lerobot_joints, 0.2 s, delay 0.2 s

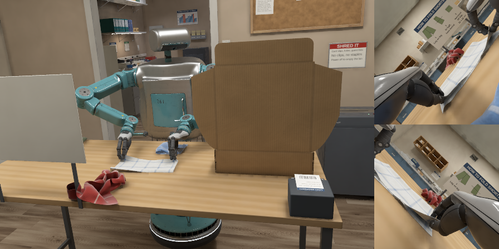R joints 89 34 -125 121 -15 -82 114, 520 -111 25, 57 4 -82, 81 15 57, 1, tips 15 40 123, 21 55 124, 4 56 125. L joints 63 42 -96 125 -23 -81 88, 502 126 24, 57 4 -82, -82 15 -56, 0, tips 14 -40 125, 21 -49 125, 4 -50 125. Torso joints 256. Base. Camera 1746 559 536, -93 -27 -27, -26 96 -7
{"right_j1.pos": 89.2, "right_j2.pos": 34.1, "right_j3.pos": -124.6, "right_j4.pos": 121.3, "right_j5.pos": -15.4, "right_j6.pos": -82.0, "right_j7.pos": 113.9, "right_grip.pos": 1, "right_thumb_x.pos": 14.6, "right_thumb_y.pos": 39.9, "right_thumb_z.pos": 122.7, "right_index_x.pos": 21.2, "right_index_y.pos": 54.9, "right_index_z.pos": 124.3, "right_middle_x.pos": 4.1, "right_middle_y.pos": 56.2, "right_middle_z.pos": 124.7, "left_j1.pos": 62.6, "left_j2.pos": 42.0, "left_j3.pos": -95.6, "left_j4.pos": 125.0, "left_j5.pos": -22.6, "left_j6.pos": -81.5, "left_j7.pos": 88.1, "left_grip.pos": 0, "left_thumb_x.pos": 13.8, "left_thumb_y.pos": -39.9, "left_thumb_z.pos": 125.4, "left_index_x.pos": 21.2, "left_index_y.pos": -49.3, "left_index_z.pos": 125.2, "left_middle_x.pos": 4.0, "left_middle_y.pos": -49.8, "left_middle_z.pos": 125.0, "t1.pos": 256.2, "forward.pos": 0.0, "left.pos": 0.0, "turn_left.pos": 0.0}

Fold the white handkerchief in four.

{"right_j1.pos": 90.0, "right_j2.pos": 34.1, "right_j3.pos": -123.7, "right_j4.pos": 121.0, "right_j5.pos": -14.2, "right_j6.pos": -81.1, "right_j7.pos": 113.2, "right_grip.pos": 26, "right_thumb_x.pos": 15.4, "right_thumb_y.pos": 25.9, "right_thumb_z.pos": 124.1, "right_index_x.pos": 21.2, "right_index_y.pos": 67.3, "right_index_z.pos": 125.2, "right_middle_x.pos": 4.1, "right_middle_y.pos": 66.3, "right_middle_z.pos": 125.7, "left_j1.pos": 63.5, "left_j2.pos": 41.7, "left_j3.pos": -94.7, "left_j4.pos": 124.8, "left_j5.pos": -21.1, "left_j6.pos": -81.1, "left_j7.pos": 87.4, "left_grip.pos": 16, "left_thumb_x.pos": 15.3, "left_thumb_y.pos": -29.3, "left_thumb_z.pos": 123.7, "left_index_x.pos": 20.7, "left_index_y.pos": -66.9, "left_index_z.pos": 124.0, "left_middle_x.pos": 4.0, "left_middle_y.pos": -63.4, "left_middle_z.pos": 124.9, "t1.pos": 256.2, "forward.pos": 0.0, "left.pos": 0.0, "turn_left.pos": 0.0}
